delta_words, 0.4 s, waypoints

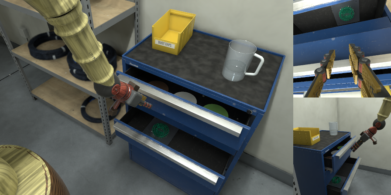R 1 666 655, 42 77 48, -73 -2 69, 33. Camera 1081, 1 70 72, 100 -1 0

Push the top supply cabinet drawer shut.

R right 67 down 65 near 36 tipaway 10 ccw 8 tipright 10 close 33
